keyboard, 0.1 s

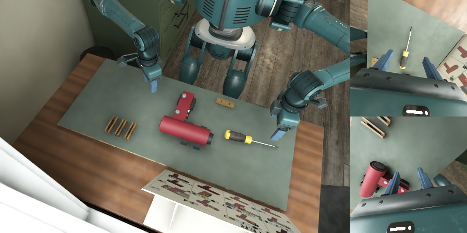R -68 698 577, 0 100 0, -48 0 88, 47. L 352 683 399, -1 100 0, -23 0 -97, 80. Base. Camera 839, 3 85 53, 100 -3 0

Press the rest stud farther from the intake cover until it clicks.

R> a18 r4 s1 z32
